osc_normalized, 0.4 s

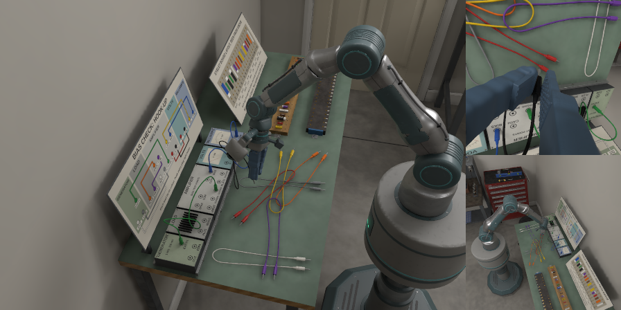R 572 55 156, 0 37 -93, 14 92 37, 10. Base. Camera 252 995 1328, 26 -63 -73, -94 -33 -5

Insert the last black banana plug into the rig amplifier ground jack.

[0.360, -0.169, 0.075, -0.182, -0.370, 0.086, 1.00, 0.000, 0.000, 0.000]
